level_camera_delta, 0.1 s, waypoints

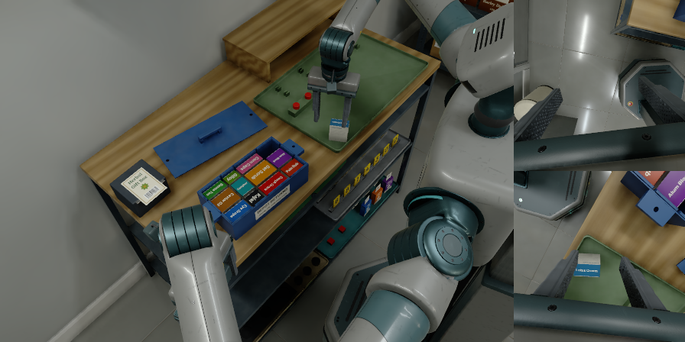R 138 963 914, 0 100 0, -94 0 34, 69. L -140 816 323, 0 100 0, 39 0 92, 128. Base. Camera 1087, -6 79 61, 100 8 0

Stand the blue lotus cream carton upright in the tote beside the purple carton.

R527511526501492499500 L500500500500500500500 B499499500
